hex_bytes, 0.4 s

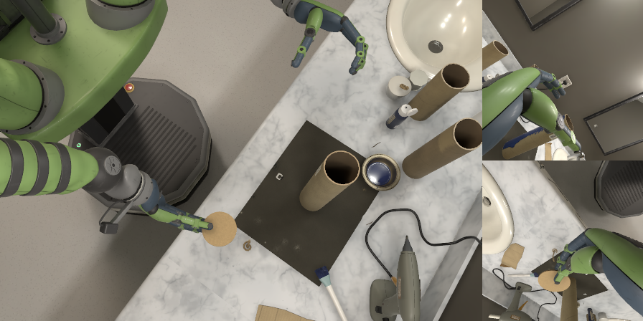R -74 793 95, 90 31 -30, -30 95 10, 1, tips 15 33 146, 23 48 143, 6 50 144. L 160 639 383, -9 -9 -99, -100 -1 9, 94, tips 15 14 145, 23 -95 144, 6 -96 144. Camera 994, 0 96 28, 100 0 0

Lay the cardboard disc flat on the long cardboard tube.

55A49594D80D6E07ABFFF8148057F380581180A8008008007FF7FC7F980080080032A800800800800800800800800800
